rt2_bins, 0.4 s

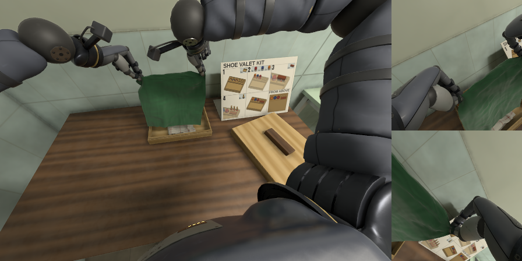R 546 -225 339, 7 -41 -91, 97 -18 15, 0, tips 15 36 126, 17 48 125, 6 47 125, -10 43 56, -22 42 51. L 593 -10 338, 7 -40 -91, -88 41 -24, 0, tips 13 -39 124, 19 -49 125, 3 -49 125, -10 -43 56, -22 -42 51. Base. Head -22 52. Camera 120 -29 580, 57 -23 -79, -38 -92 0

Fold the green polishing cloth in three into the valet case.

0 142 105 98 128 128 128 254 128 128 128 128 128 128 128 128 128 128 128 128 128 128 128 142 105 99 128 128 128 255 128 128 128 128 128 128 128 128 128 128 128 128 128 128 128 128 128 128 128 128
